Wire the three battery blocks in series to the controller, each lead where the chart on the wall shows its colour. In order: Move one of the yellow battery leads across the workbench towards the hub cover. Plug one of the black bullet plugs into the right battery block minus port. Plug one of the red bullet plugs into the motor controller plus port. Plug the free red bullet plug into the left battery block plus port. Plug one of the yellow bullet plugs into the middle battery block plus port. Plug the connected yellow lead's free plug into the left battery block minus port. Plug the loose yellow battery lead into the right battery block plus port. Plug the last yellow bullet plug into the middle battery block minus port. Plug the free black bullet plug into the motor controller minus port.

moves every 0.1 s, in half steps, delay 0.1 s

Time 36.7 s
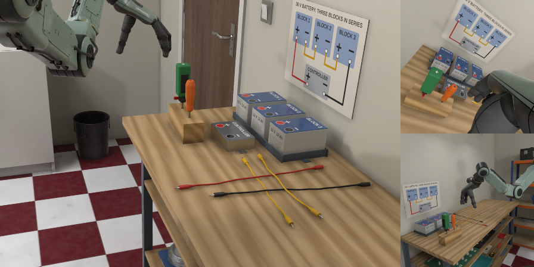C524 R462594619500600500600500502115t519487648i527625649m505626650r484626645e427578539

hold
R515502493503498500500
R540504486506494501500
R565508476510490503500
R586512467514486502500
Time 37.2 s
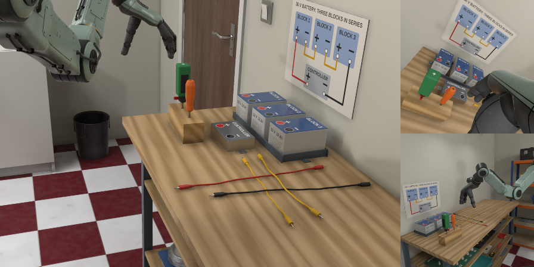C524 R468595617500600503600500505115t519487648i527625649m505626650r484626645e429581537

R597522464518482504500
R595532466519482505500
R585546471520482502500
R574564480520480502500
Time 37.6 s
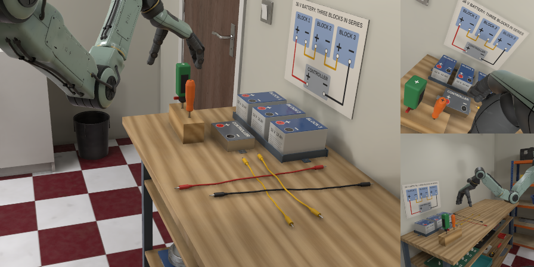C524 R489600610495599516598502518115t519487648i527625649m505626650r484626645e441592526

R557582488520482502500
R539594497518484504500
R521600507512490503500
R510602515507496499500
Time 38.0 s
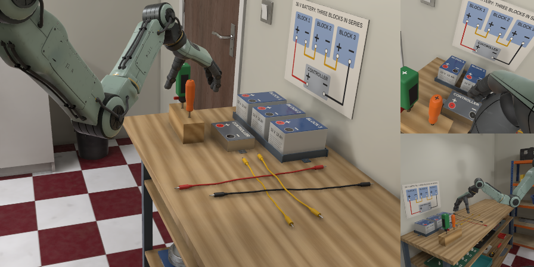C524 R500619609490596527595501532115t519487648i527625649m505626650r484626645e447604512

R502604522
R496602524
R494596525
R493586523
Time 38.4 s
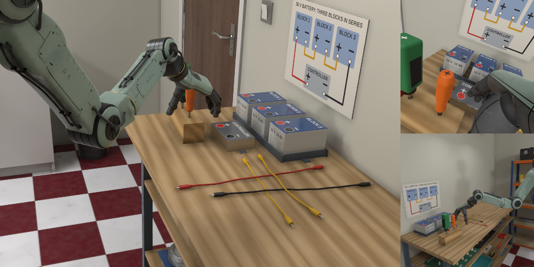C524 R500641614490595529594500533115t519487648i527625649m505626650r484626645e446608507

R492566519
R493544513
R495522507
R497508502
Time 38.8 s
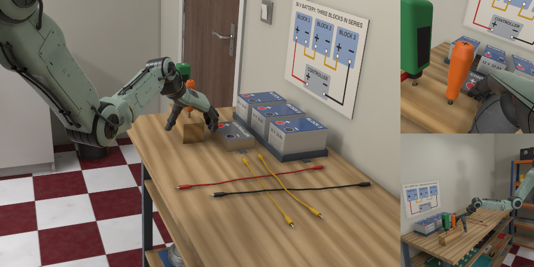C524 R499654618490595529594500533115t519487648i527625649m505626650r484626645e445608508

hold
hold
hold
R493504498
R486510496
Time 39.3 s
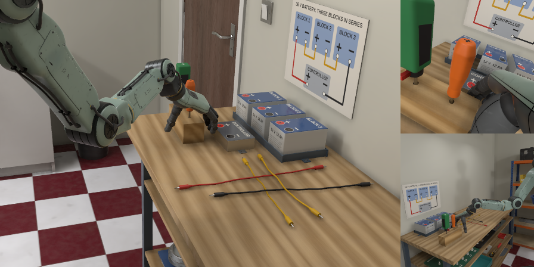C524 R499654618490595529594500533115t519487648i527625649m505626650r484626645e444608508

R482508494
R479506493
R478506492i500497501
R477504493
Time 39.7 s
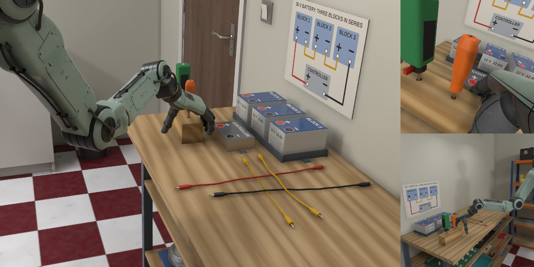C524 R496656617490595530595499532115t519487648i527628648m505626650r484626645e443610506

R474504493i500495502
R473504491i500495502
R474504493i500494502
R478504495i500494502
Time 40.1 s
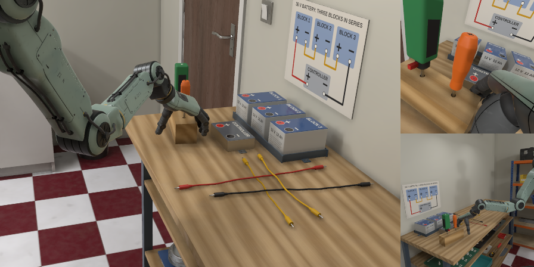C524 R491656615491595530595499532115t519487648i527628648m505626650r484626645e440612504

R485504497i500494502
hold
hold
Ri501495502
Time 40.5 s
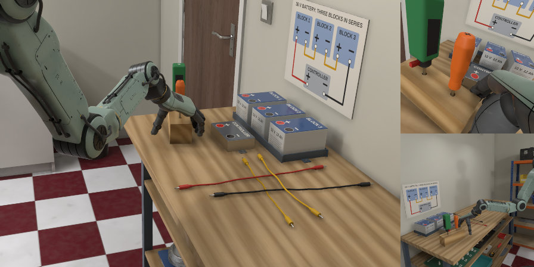C524 R488656614491595530595499532115t519487647i527626649m505626650r484626645e439613502

R497502500
R506498498
R512490496
R517470489i500499500
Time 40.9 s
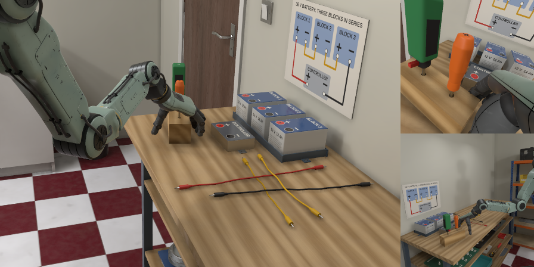C524 R489655614490595530595499532115t519487647i528622650m505626650r484626645e439613503

R519448482i500503499
R519432472i500506498
R520428461
R525432447
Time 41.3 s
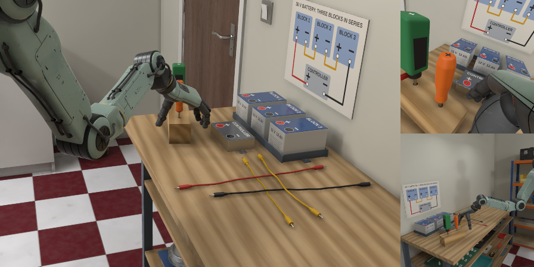C524 R493645610490595530595500533115t519487647i528620651m505626650r484626645e441613502

R532440437
R535456434
R533474441
R518488465
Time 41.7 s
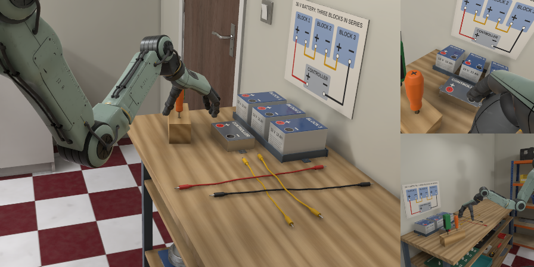C524 R499632597490595530595499533115t519487647i528622650m505626650r484626645e443615496

R507498489498500501500
hold
hold
hold
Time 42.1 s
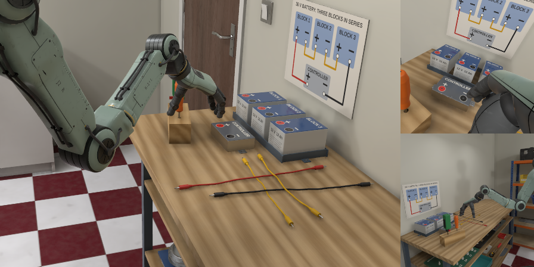C524 R502631593490595529594500533115t519487647i527622650m505626650r484626645e444616494

R499498498i499504499m500492500r500498500
Ri496504499m500469494r500477500
Ri494503499m501441472r501439484
Ri494500499m502440447r502428449
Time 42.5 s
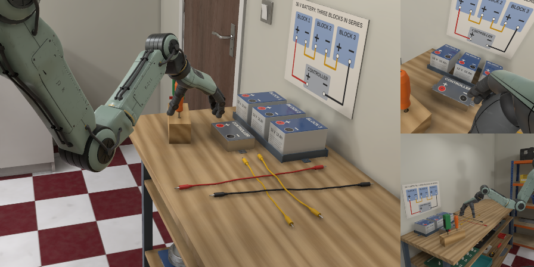C524 R502630593490595529594500533113t519487647i526625649m505613649r484619646e444616494

Rm502464454r502453438
Rm501488475r502485455
Rm501497492r501498486
Rm501499493r501500495
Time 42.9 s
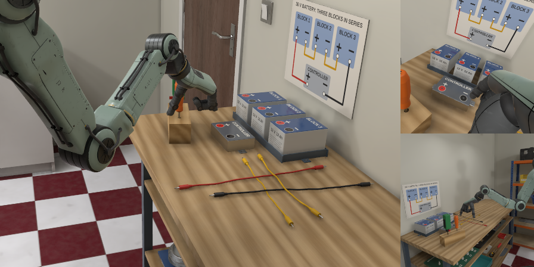C524 R502631593490595529594500533083t520487647i520625648m507554596r486548585e444616494

hold
R503502498t500502501i499492502m500500497r500501497
R518506481t500505501i499489502
R534510463t500508501i500487501
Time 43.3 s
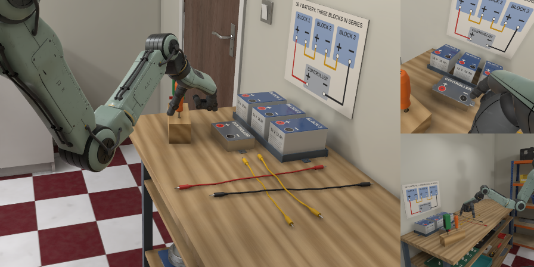C524 R502631593490595529594500533081t520487648i520623649m508553590r487548580e444616494

R551514445t500510501i500489500
R564518432497500500500t500510501i500490500
R568520428494500499500i500490496
R568520428t500504498i500489490
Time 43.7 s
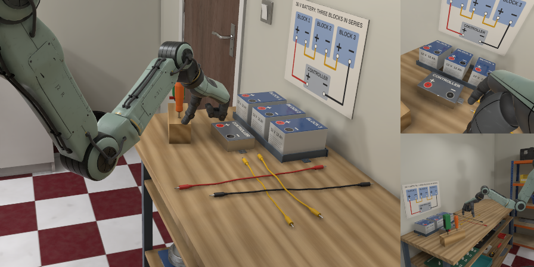C524 R513634581490595528594501533062t520498650i519607650m508553590r487549580e447618488

R568520428496500498500t500503498i502490485
R568522428494500499500t499506499i502491485
R567522427494500499500t500508500i502491491
R567520430494500499500t500509495i501491496
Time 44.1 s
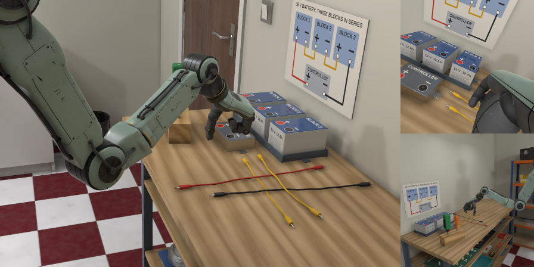C524 R528639566490596525594501533048t520505649i521591634m508553590r487549580e451619481

R567520430493500498500t501511488i501491499
R568518428493500498500t502511482
R567520427494500499500t502511485
R568520428494500499500t501510492
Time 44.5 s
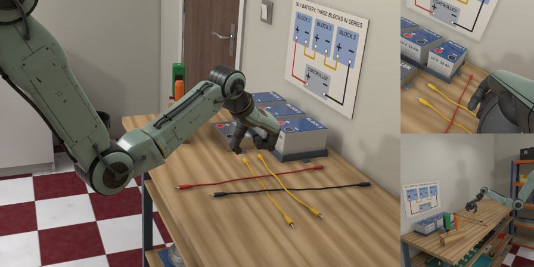C524 R543643550490597520594502534028t521519637i523580630m508553590r487549580e457618477

R567520430493500498500t501509497
R567518430t500507499
R565520428496500498500t500503499
R568520428495500497500t500502500
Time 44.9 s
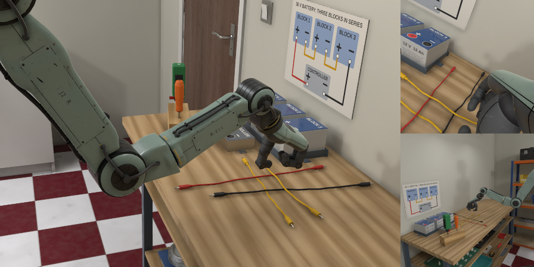C524 R558648534490598517594503534016t522531629i523580630m508553590r487549580e464617472

R568520428493500498500t500499499i500498499
R568520428t501503499i501494498m500500497r500500497
R565518431496500498500t501500500i500500501m500499500r500499500
R560518434t500503500i500498500m500500499r500500499
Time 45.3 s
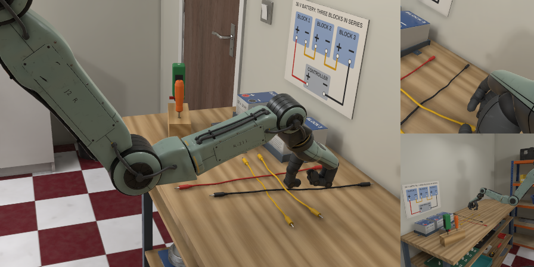C524 R574653518491599513594504534014t522532628i523577630m508552589r487549579e472613468

R546514448t500500501i500503501m500500502r500500502
R531508465i500502500
R515502483
hold
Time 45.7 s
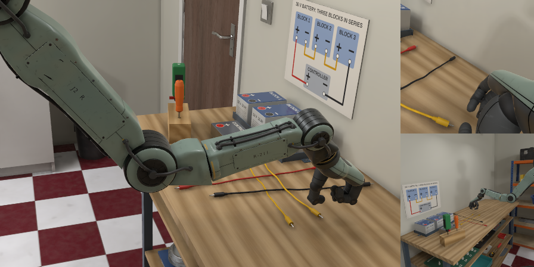C524 R585656506491599512594504535012t523534629i524579630m508552590r487548580e480609465

R500500500
hold
R498504504
R492522519500492500500
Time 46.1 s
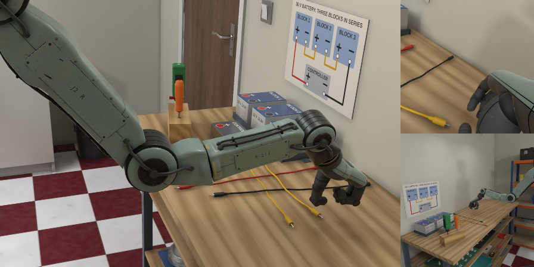C524 R585656506492599512594504534013t523534629i523579630m508552590r487548580e480608465

R484540535500482500500
R483552539503480500500
R484556535503482500500
R491548520502488499500
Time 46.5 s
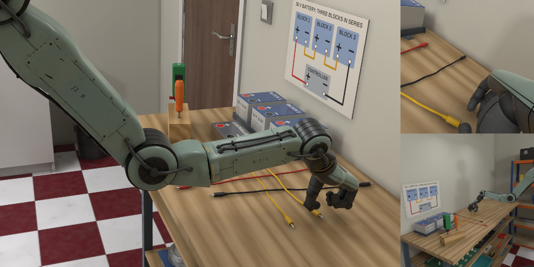C524 R582664512490599511590504544013t523534629i523579630m508552590r487548580e480608466

R496534508
R498516501500500500500
R497510500
Rt499499500
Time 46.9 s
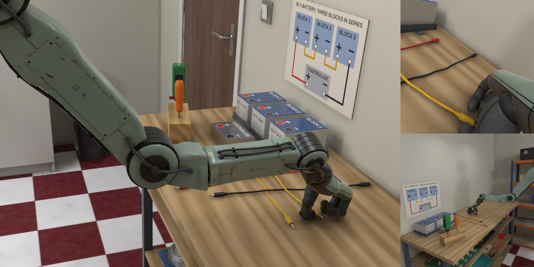C524 R581670515490599511587503549013t523534628i524579629m508552590r487548580e480608467

Ri499501502
Rt499501501i499500502
Rt500504501i500497502
Ri500496501
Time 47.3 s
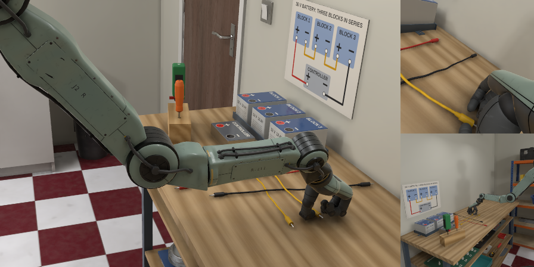C524 R581670515491599512587503549012t522534629i523578630m508552590r487548580e480608467

Rt500504500
Ri501496501
Rt500502500i501496501
Rt500502500i500496501
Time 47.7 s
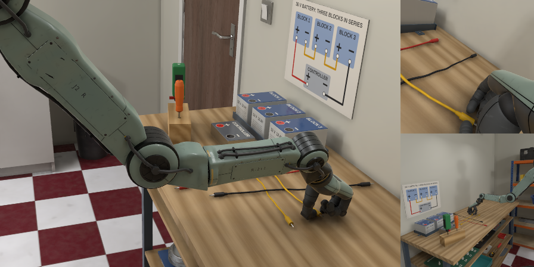C524 R582670515491599512587503549006t522538628i524573630m508552590r487548580e480608467

Rt500502500i500496500
Ri500496501
Rt500503501i500496501
Rt500503501i500496501
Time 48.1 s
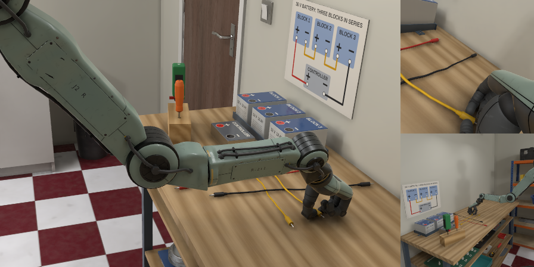C524 R582670515490599512587503549001t522540628i525569630m508552590r487548580e480608467

Rt500503499i500498499m500500499r500500499
Rt501511494i502490494m500500497r500500497
Rt503519489i504483488m500499496r500500496
Rt503520489i504482489m500500496r500500496
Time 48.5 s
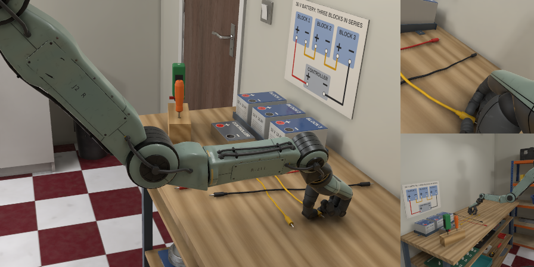C524 R581670515490599511587503549000t522543627i525567629m508552588r487548578e480608467

Rt503520490i504481489m500500496r500500496
Rm500500496r500500497
Rm500500496r500500497
Rm500500496r500501497
